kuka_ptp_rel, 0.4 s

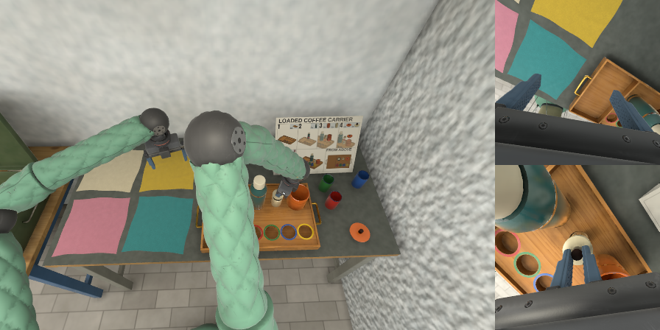R joints 143 0 135 123 -121 -45 -135, 558 -551 951, 14 15 -98, 73 -68 0, 16. L joints 105 13 -85 90 104 -98 78, 737 -146 1127, 0 0 -100, 0 -100 0, 110. Torso joints 574. Base. Camera 120 -213 1902, 53 -22 -82, -34 -94 3

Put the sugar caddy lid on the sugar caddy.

R: PTP_REL {A1 -0.26, A2 0.21, A3 0.33, A4 0.10, A5 0.47, A6 0.45, A7 -0.35}
R: GRIP(0.0)
